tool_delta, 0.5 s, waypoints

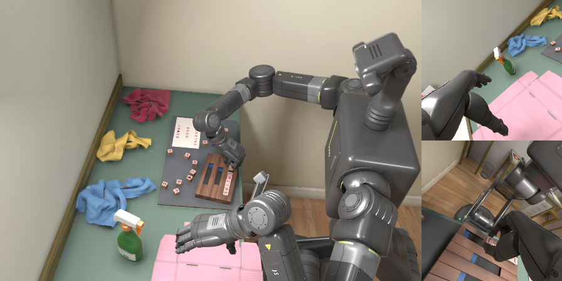R 152 947 845, 0 100 0, 97 0 -22, 5, tips 15 32 124, 16 60 125, 7 45 63, -10 42 56, -22 41 51. L 51 738 411, 0 100 0, 98 0 -22, 96, tips 15 12 123, 21 -106 124, 4 -106 125, -13 -107 122, -28 -104 102. Base. Camera 1014, 6 70 71, 100 -8 0

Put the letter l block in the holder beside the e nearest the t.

R499501508497500500495t501512496i502489496m500500500r500500500l501499500 L500500500500500500500 B500500500
